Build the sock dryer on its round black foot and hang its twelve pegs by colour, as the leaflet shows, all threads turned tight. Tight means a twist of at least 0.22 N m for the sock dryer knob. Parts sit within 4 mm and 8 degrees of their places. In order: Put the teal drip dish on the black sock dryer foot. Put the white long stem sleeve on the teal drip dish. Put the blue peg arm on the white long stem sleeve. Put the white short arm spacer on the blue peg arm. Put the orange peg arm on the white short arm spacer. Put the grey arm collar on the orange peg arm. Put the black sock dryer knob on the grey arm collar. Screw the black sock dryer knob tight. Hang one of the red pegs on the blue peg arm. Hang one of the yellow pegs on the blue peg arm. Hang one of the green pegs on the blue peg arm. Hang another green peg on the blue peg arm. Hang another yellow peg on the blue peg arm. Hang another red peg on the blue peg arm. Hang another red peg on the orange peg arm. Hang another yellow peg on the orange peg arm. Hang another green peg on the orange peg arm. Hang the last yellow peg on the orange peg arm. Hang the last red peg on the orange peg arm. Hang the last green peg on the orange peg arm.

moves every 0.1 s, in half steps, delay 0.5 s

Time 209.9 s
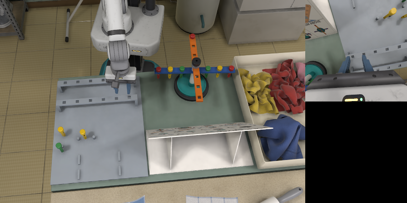C559 R469762417499600490400500504037e459658502

R415518425506502500500
R423514433504502500500
R433512443502502500500
R457516465
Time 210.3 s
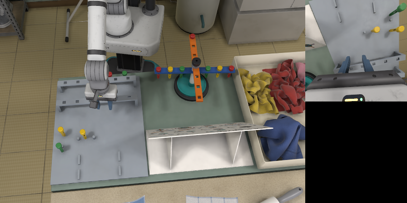C559 R449767399499600495400500506037e454665487

R482522484
R498516496500500502500
hold
hold
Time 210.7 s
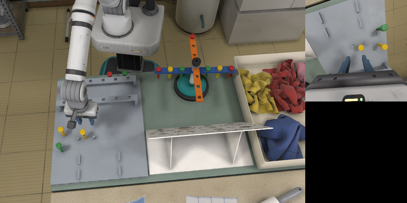C559 R434770386500600498400500507037e446675472

hold
hold
R500510502
R500522502
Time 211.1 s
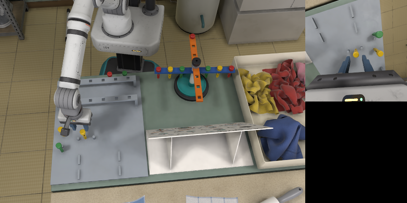C559 R429774381499600499400499508037e443680467

R500534502
R500536500
R500532500
R500522502
R500512502
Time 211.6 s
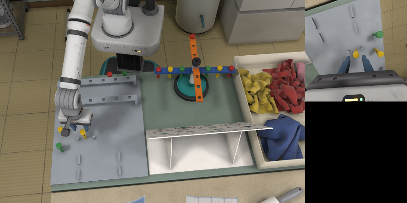C559 R429775382499600499400499507037e443680467

hold
hold
R500498500500500498463
hold
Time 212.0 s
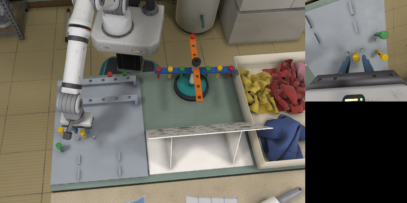C559 R429782382499600499400499507037e443682464

hold
R500500500
hold
hold
hold
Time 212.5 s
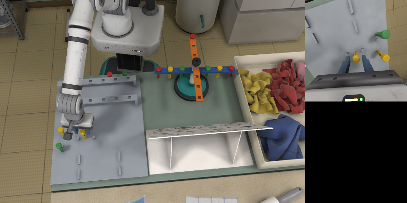C559 R429783382500600499400500507037e443683464

hold
R502484502
R510466508500498500500
R532446526500490500500
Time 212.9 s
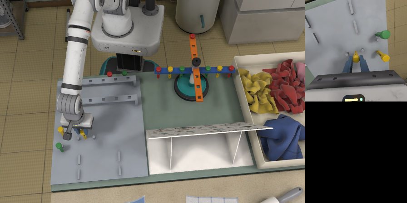C559 R429783382500600499400500507021e443683464

R555438545500482500500
R571436561500480500500
R579442567500478500500
R583450569502478500500
R585456569502478500500
R585460571502478500500
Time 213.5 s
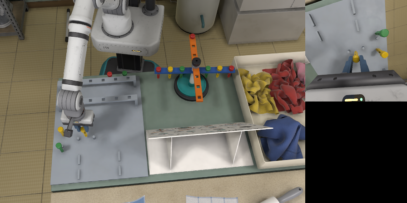C559 R431777384500600499400500505021e444679467

R587462573500478498500
R587464573500478498500
R587464571502478500500
R587464571502478500500
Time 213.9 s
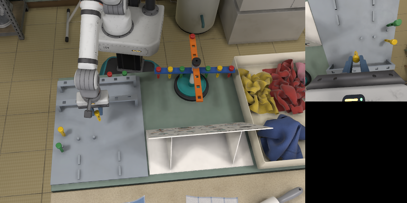C559 R444766395500600498400500492021e452668481

R587464571502478498500
R587464573500478498500
R587464573500478500500
R589464573502478500500
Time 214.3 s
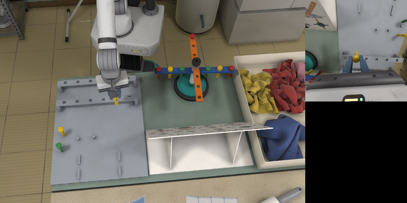C559 R464758411500600498403500475021e458660496

R589464571502478498500
R589466571502478498500
R589468571500478498500
R591472571500478500500
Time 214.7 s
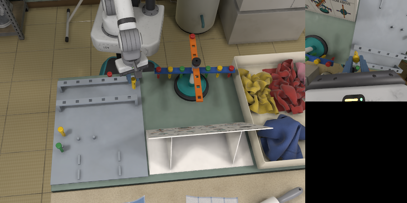C559 R480751423500600499408500462021e461656509

R591476573502478500500
R593484573502478498500
R593488573502478498500
R593492573500478498500
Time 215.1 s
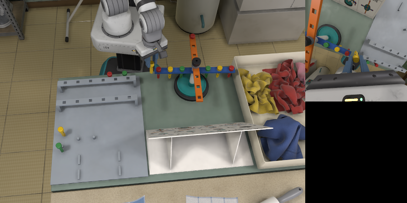C559 R500743440500600499416500446021e462654520

R593496571500478498500
R587500565502480498500
R575504555502484500500
R550510535502488500500
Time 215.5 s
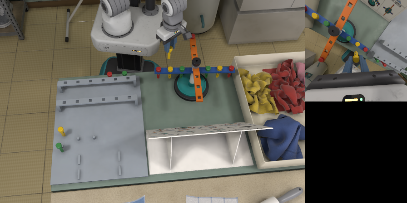C559 R518739455500600499425499434021e463653525

R526516520
R510514506500498498500
hold
hold
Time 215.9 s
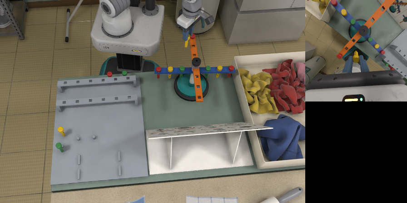C559 R536738469501600499436500423021e466653526

hold
hold
hold
hold
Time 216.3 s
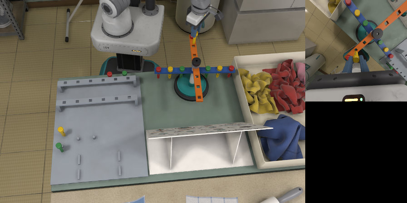C559 R543740474501600500440500420021e470654525

R498510500
R498520498
R500526498
R502528498
R500536500
R500544500
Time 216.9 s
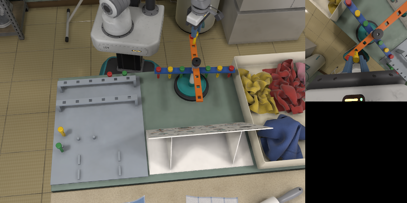C559 R543740474501600499440500420021e470654525

R500548500
R500548500
R500538500
R500526500
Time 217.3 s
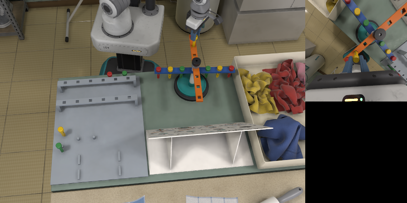C559 R543746474501600499440500420021e471654524

R500510500
hold
hold
hold
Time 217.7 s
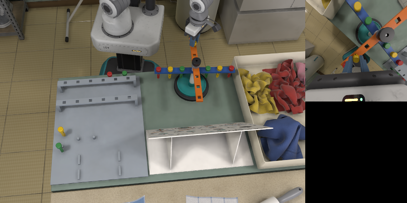C559 R543756474501600499440500420021e474655522

R500500500500500500511
hold
hold
hold
hold
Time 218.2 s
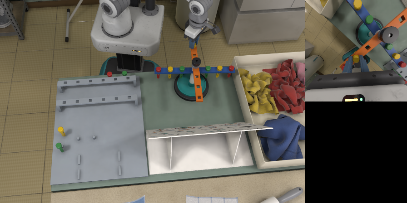C559 R543758474501600499440500420021e475655521

hold
R500486500
R496470498
R482448486
R462440471500502500505
R435458449500504500500
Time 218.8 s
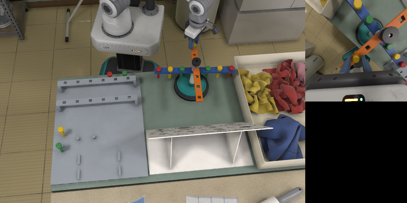C559 R543758474501600499440500420032e476655521

R417486433500504500500
R409510427
R407520427500502500500
R405526427
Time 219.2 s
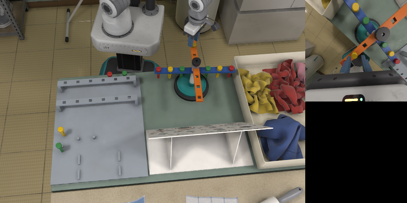C559 R541751472501600499440500420032e473655522

R405526427498504502500
R407528427
R407526427
R407526425500502502500
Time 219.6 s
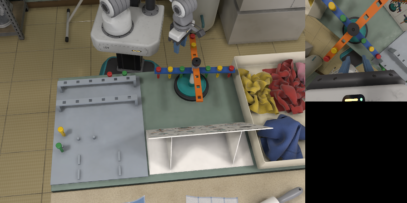C559 R527748461502600499439501421037e467654523

R405524425500504502500
R407524425
R407524425498502502500
R407524425498502502500
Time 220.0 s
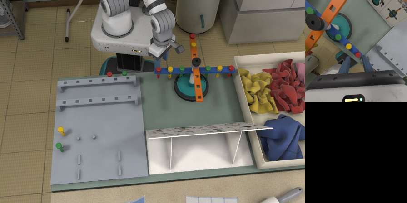C559 R508753446502600499437500422037e464654519

R407522425
R405520425500502502500
R407520425500504502500
R407518423
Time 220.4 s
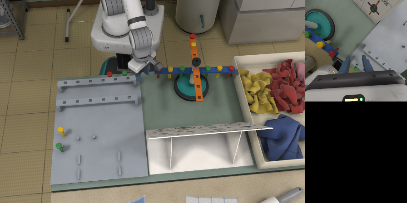C559 R487758430501600500436500424037e463656510

R407518425
R407516425498502500500
R407516423
R407516423498504502500
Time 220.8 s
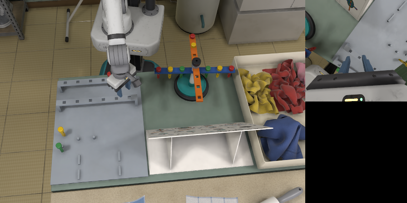C559 R468762415500600500434500425037e460659498

R407516423500504502500
R409516425
R407514425500502500500
R407514427
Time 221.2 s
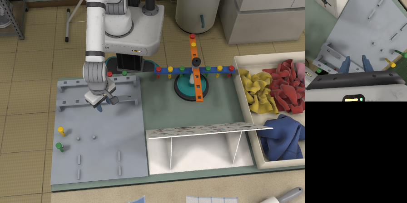C559 R449765400501600500433500426037e453666485

R407512427498502502500
R415510435498504502500
R425510445
R452516467
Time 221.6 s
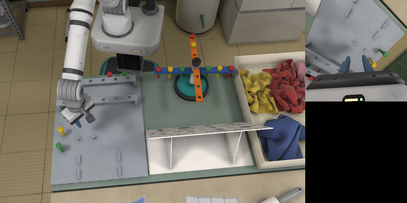C559 R432768386500600500432500427037e445675472

R478522484
R496514496
hold
hold
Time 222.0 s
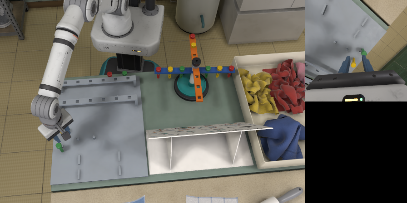C559 R412770370500600500430500428037e436689459

R500500500
hold
hold
R500510500
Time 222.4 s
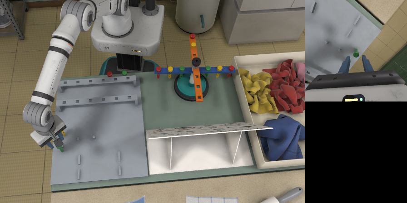C559 R407774367500600499430499429037e432697455

R502520502
R502534502
R502538500
R500534500
R500522500
R500510502
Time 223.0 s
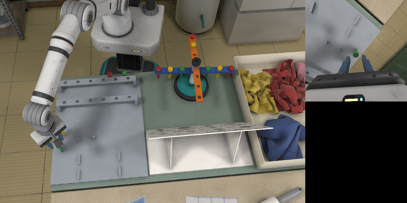C559 R407774367499600499430499429037e432697455

hold
R500500500
R500498500500500500463
hold
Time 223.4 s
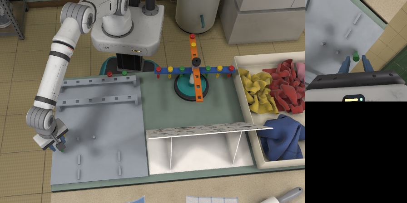C559 R407781367499600499430499429037e432699454

hold
hold
hold
hold
hold
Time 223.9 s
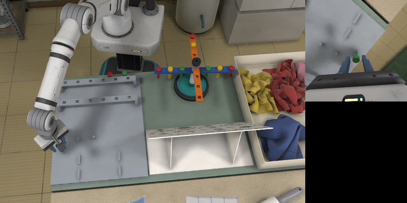C559 R407783367499600499430499429037e432699454

hold
R502486496
R510472496
R540464509500504500500
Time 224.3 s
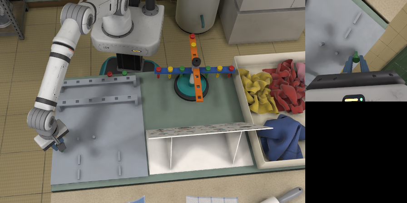C559 R407783367499600499430499429021e432699454

R572462527500508500500
R591462545500510500500
R591462555500510500500
R589464561502510498500
R589464565502510498500
R589466565502510500500
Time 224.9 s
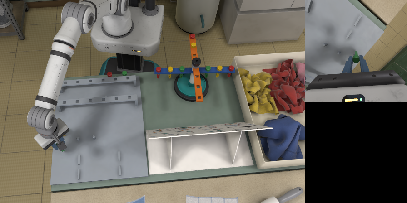C559 R410778367500600499429499429021e434697455

R589466565500510500500
R589466563500510500500
R589466565500510498500
R589468565502510498500
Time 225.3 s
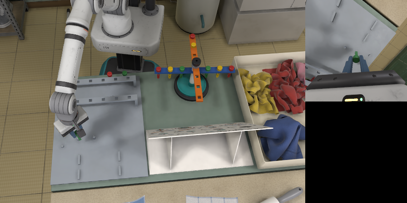C559 R428771377499600499424499434021e443682464

R589468565502510498500
R589468565502510500500
R589468565500510500500
R589470565500510500500
